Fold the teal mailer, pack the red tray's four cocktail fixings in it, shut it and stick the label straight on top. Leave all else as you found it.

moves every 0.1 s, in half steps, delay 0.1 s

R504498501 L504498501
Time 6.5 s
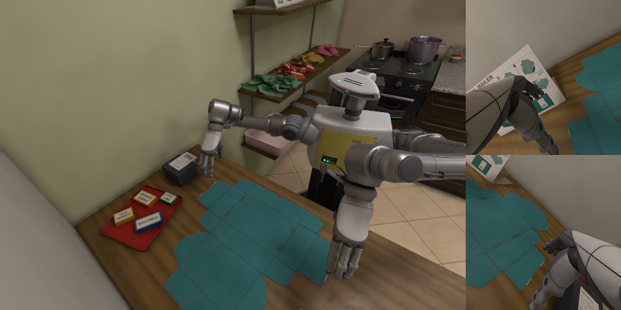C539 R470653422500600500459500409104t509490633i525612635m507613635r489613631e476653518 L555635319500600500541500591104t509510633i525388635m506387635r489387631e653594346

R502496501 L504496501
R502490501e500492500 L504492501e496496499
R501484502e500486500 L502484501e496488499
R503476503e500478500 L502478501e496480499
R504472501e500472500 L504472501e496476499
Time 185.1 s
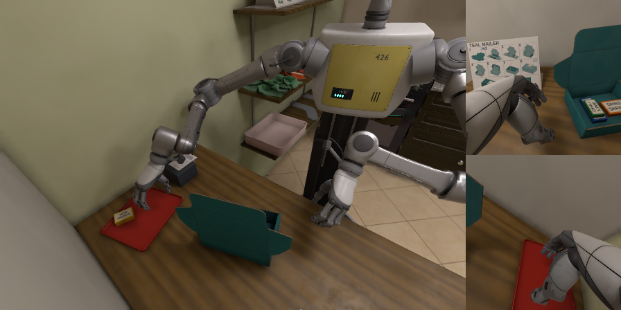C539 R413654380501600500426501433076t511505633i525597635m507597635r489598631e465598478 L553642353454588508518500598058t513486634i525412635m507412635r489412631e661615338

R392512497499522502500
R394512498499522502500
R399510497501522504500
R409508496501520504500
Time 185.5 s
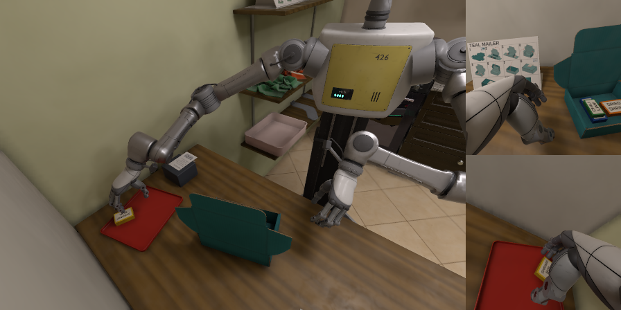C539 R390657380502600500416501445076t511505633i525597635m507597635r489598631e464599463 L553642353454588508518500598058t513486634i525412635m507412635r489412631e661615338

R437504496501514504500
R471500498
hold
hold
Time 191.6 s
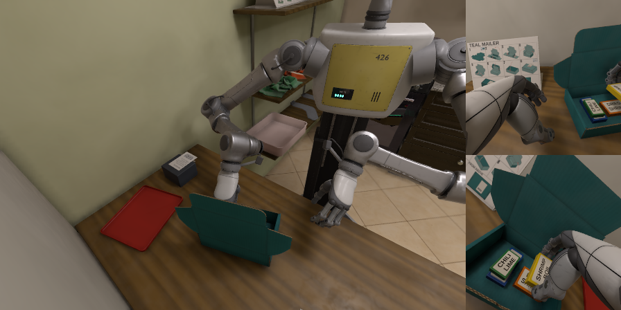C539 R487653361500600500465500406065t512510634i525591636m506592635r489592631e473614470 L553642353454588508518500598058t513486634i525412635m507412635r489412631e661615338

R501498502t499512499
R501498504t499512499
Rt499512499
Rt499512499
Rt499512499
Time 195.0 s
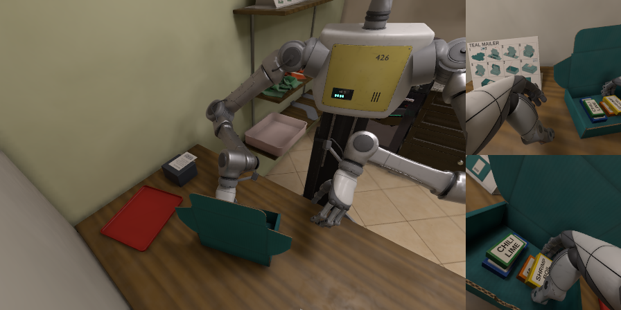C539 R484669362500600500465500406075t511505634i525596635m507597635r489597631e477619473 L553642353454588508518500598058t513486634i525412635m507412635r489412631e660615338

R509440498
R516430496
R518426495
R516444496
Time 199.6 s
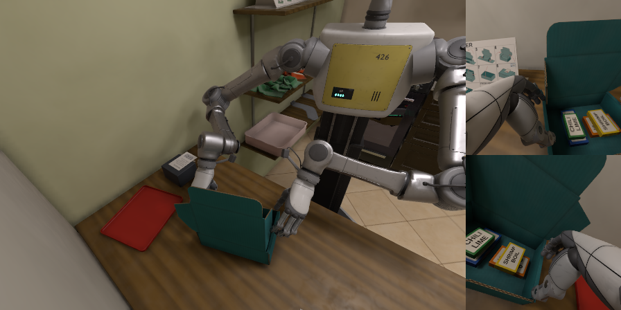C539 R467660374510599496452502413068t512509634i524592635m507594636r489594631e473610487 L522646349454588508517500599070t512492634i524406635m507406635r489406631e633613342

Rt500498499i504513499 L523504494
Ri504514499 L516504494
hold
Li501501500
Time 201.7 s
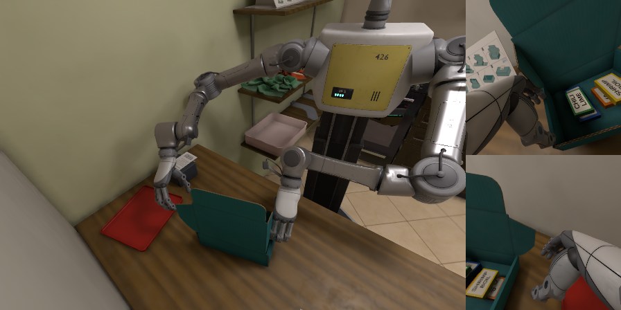C539 R442646370540589477449500414069t512508634i525593635m507594635r489595631e465596484 L524660352489599504522498598073t511494634i526404634m507406635r489406631e619608345

R537510446 Li499506502
R543510469 L506528502507500496500t500497501
R536508484
R521504492 Lt501496501i499506501
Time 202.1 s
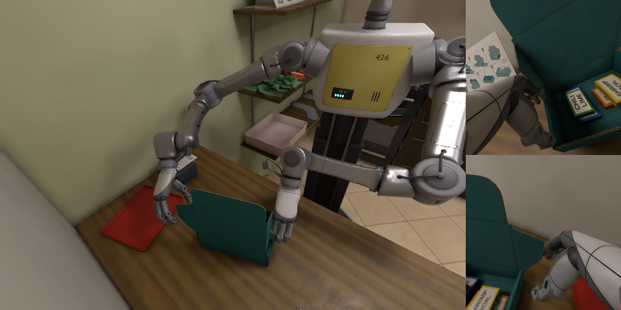C539 R448648360540588476449500414069t512508634i525593635m507594635r489595631e466601479 L524660352488599504522499598072t511494634i525405636m507406635r489406631e619608345

L506530502t500497500i499503500
R503500497 Lt500492500i499505500m500502500
Lt501485499i499508500m500504500
Lt501484499i499510500m500504500
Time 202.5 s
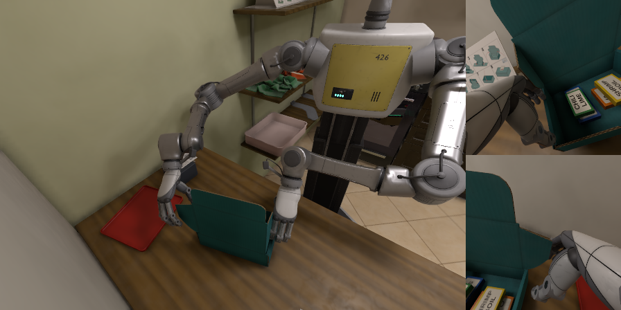C539 R450649360540588476449500414069t512508634i525593635m507594635r489595631e466601479 L524660352489599504522498598071t511493634i525404635m507407635r489406631e619608345

R503500509 Lt501487499i499509500m500502500
R508500521 Lt500493500i499508501m500499500
R515502534 Lt500496500i499506501m500498500
R520504539 Lt500498500m500498500
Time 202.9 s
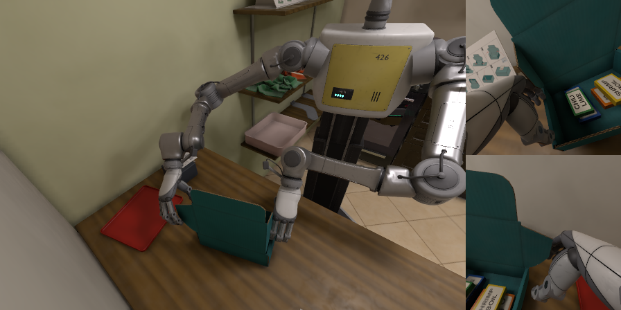C539 R451649362540589476449500414069t512508634i525593635m507594635r489595631e467601483 L524660352489599505522498598066t512489634i525404635m507409635r489406631e619608345

R526504539 Lt500499500i499505501m500498500
R529504536 Lt499500500i499504501
R537502530i500496500
R541498523i500494500 Lt500501501
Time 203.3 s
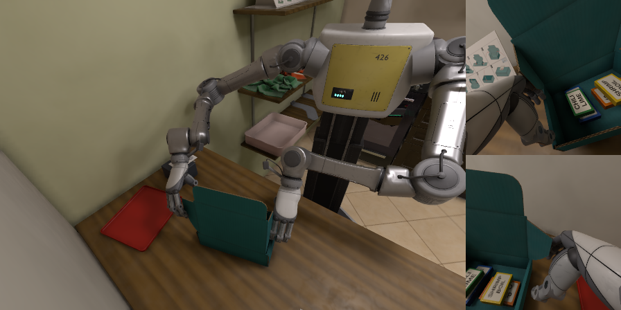C539 R456649370539589476449499414071t512508634i525598635m507594635r489595631e468600492 L524660352489599504522498598068t512489634i525404635m507407635r489406631e619608345

R544490513i500493500
R545482503i500493501 Li499503501
R543480494i500493501
R541482483
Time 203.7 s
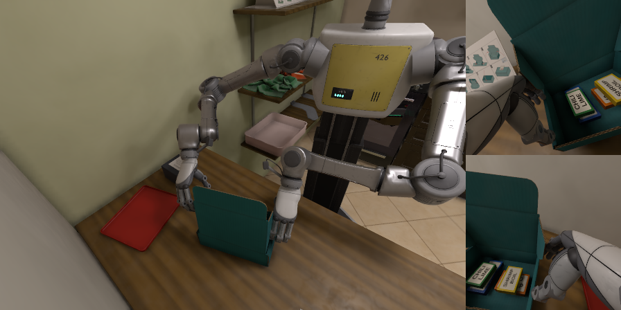C539 R464647373540589476448500414070t512508634i524594635m507594635r489595631e470601494 L524660352489599505522498598068t512489634i525404635m507407635r489406631e619608345

R537486473i501496500 Lt500502500
R534488469i502498500
R524494474 Lm500499501
R511496483i502501500
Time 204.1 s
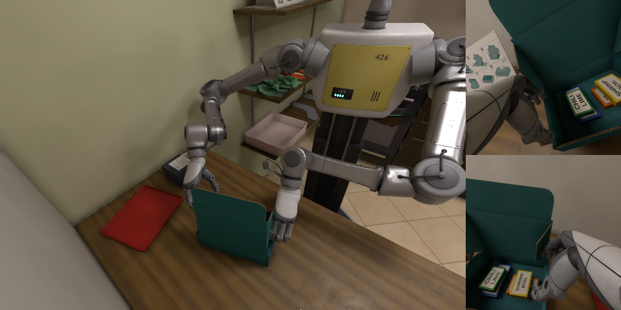C539 R471644368540589476448500414067t512508634i524589636m507594635r489595631e470605490 L524660352489599505522498598068t512489634i525404635m507407635r489406631e619608345

R485502500i502502500
R459508519i501503500
R436516525
R428520518i500504499
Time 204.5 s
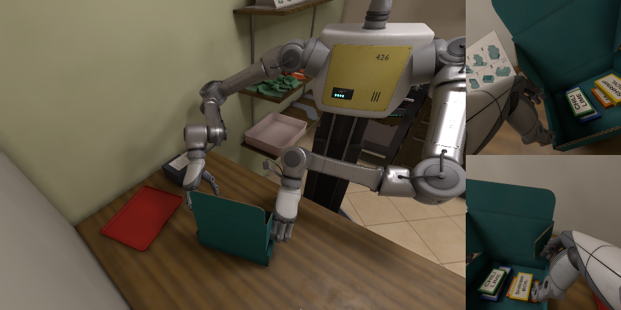C539 R467645369540589476449500414068t512508634i526591636m507594635r489595631e469601492 L524660352489599505522498598068t512490634i525404635m507406636r489406631e619608345

R445516509
R474508503500500500500i499501500
hold
hold
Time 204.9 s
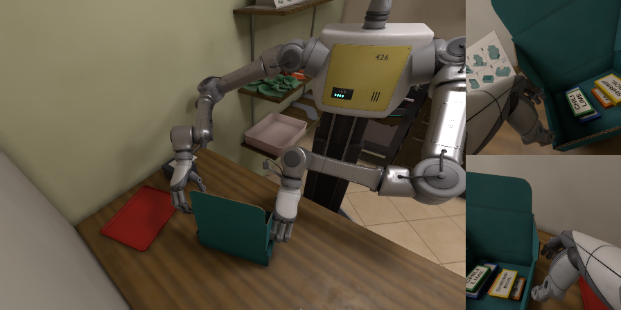C539 R458648371541588476449500414070t512508634i525594635m507594635r489595631e468599492 L524660352489599505522498598068t512490634i525404635m507406636r489406631e619608345

hold
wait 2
R501502498
R501502496
hold
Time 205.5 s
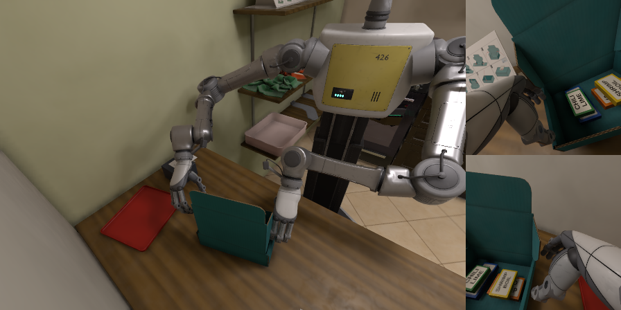C539 R458648371540588476449500414069t512508634i525594635m507594635r489595631e468600491 L524660352489599505522498598068t512490634i525404635m507406636r489406631e619608345

hold
R493468504
R484434506
R477406506
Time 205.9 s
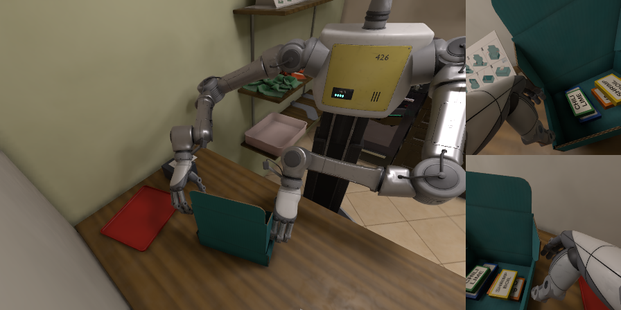C539 R457644371540588476449500414069t512508634i525593635m507594635r489595631e467595492 L524660352489599505522498598068t512490634i525404635m507406636r489406631e619608345

R480398498501496504500
R487398480504486514500
R499404456508476523500
R508410431511468533500
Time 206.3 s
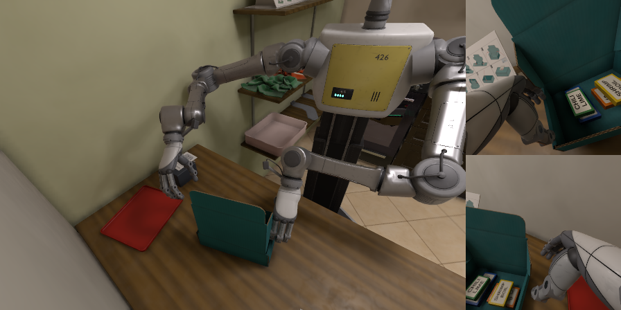C539 R453625369536591480454498411069t512508634i525593635m507594635r489595631e461582487 L524660352489599505522498598068t512489634i525404635m507406636r489406631e620608345

R514412417513462539500
R520416410513458541500
R526422412513460539500
R537440411509470532500
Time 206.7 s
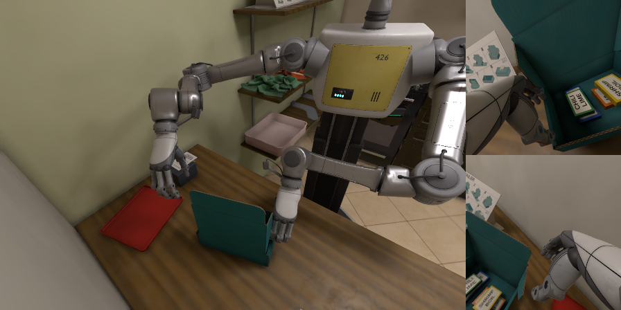C539 R455608353513599495481498402069t512508634i525593635m507594635r489595631e457576464 L524660352489599504522498598068t512490634i525404635m507406636r489406631e619608345

R549458412506480523500
R562478412503490511500
R569492416
R561504428
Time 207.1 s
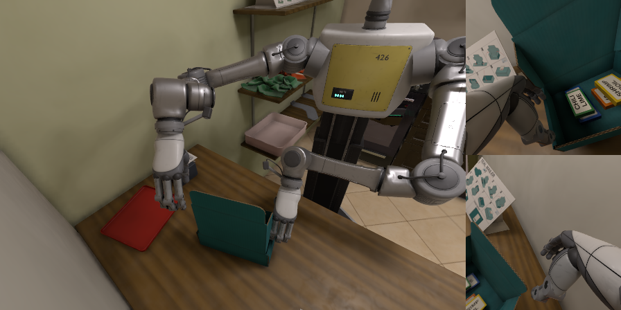C539 R465600336500600501494501400069t512508634i525593635m507594635r489595631e460576442 L524660352489599504522498598068t512490634i525404635m507406636r489406631e619608345

R548510445
R529524467
R513538485
R503546497
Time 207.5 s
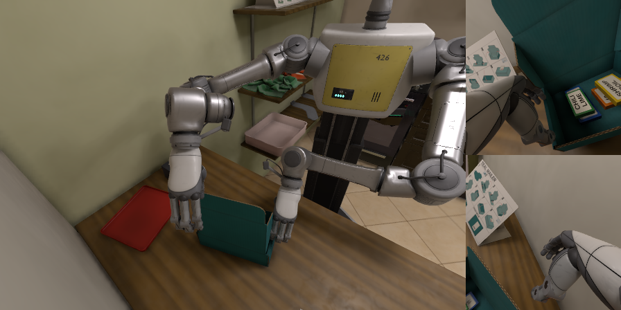C539 R473603326500600501493501400069t512508634i525593635m507594635r489595631e463580434 L524660352489599505522498598068t512490634i525404635m507406636r489406631e619608345

R500544500
R500528500
hold
R502502499
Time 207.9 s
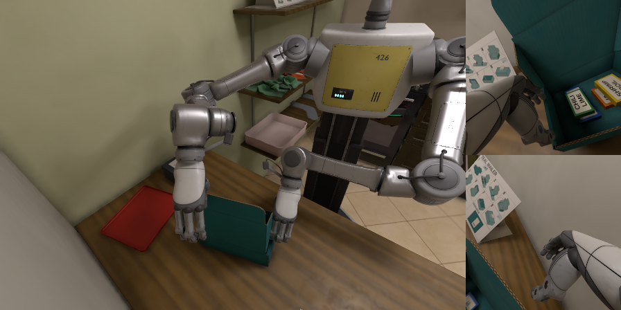C539 R473611326500600500493500400069t512508634i525593635m507594635r489595631e463583435 L524660352489599505522498598068t512490634i525404635m507406636r489406631e619608345

hold
R501500502
R509498519
R516500538
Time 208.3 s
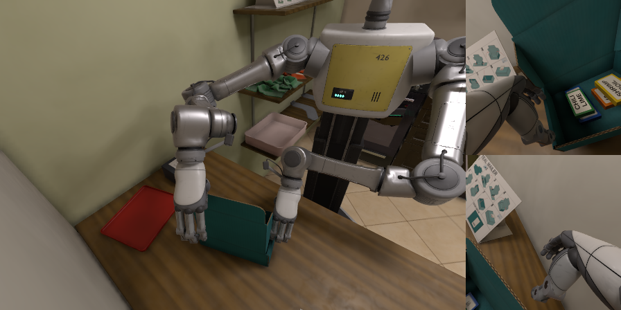C539 R474611326500600500493500400069t512508634i525593635m507594635r489595631e463583437 L524660352489599505522498598068t512490634i525404635m507406636r489406631e619608345

R523502555
R525504562
R527506564500498500500
R525512564
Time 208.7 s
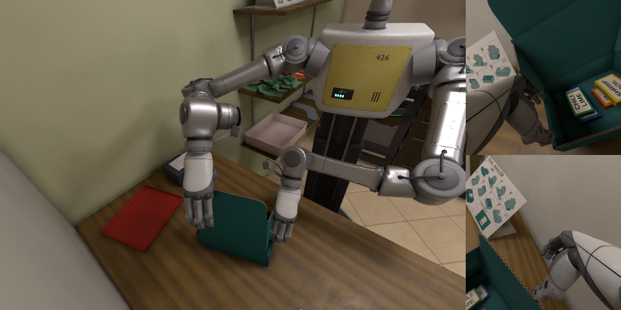C539 R478611338500600500493500400068t512509634i525593635m507594635r489595631e460584448 L524660352489599505522498598068t512490634i525404635m507406636r489406631e619608345

R525518562
R526524560
R524532553t500498500
R520540546t500497500
